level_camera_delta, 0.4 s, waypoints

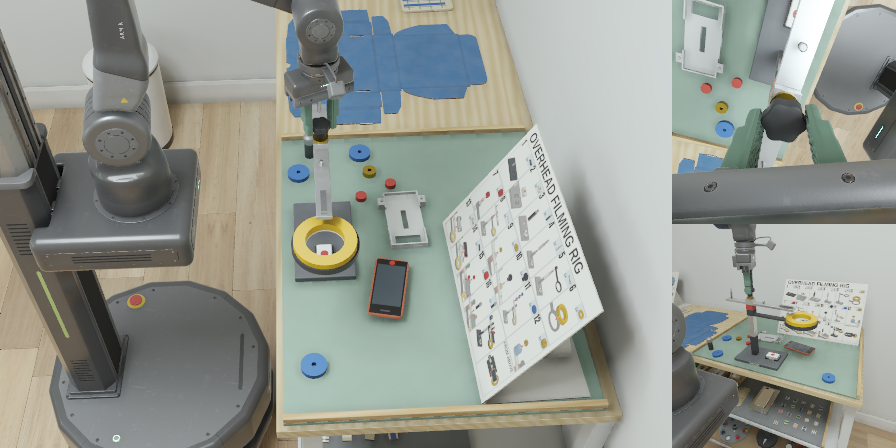R -35 981 1101, 0 100 0, -90 0 -43, 36. Base. Camera 1285, -1 75 66, 100 1 0

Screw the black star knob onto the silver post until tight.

R500501500499604500464 B500500500
